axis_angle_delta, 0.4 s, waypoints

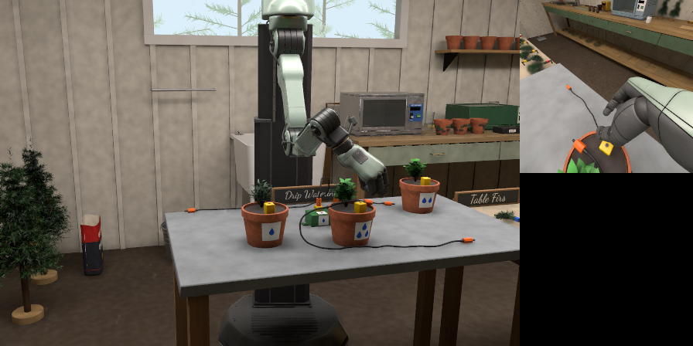R 584 236 186, -44 29 -85, 76 63 -18, 14, tips 19 33 148, 21 80 151, 8 52 90, -13 48 80. Base. Camera 1983 -127 543, -98 1 -21, 1 100 0

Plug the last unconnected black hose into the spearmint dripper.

position: -1.5 1.4 -0.7; rotation: -0.52 -0.06 -0.85 15.9; gripper: 1.3; thumb: 0.1 0.1 0.0; index: 0.1 -0.1 0.1; middle: 0.0 0.0 0.0; ring: 0.0 0.0 0.0
base: 0.0 0.0 0.0
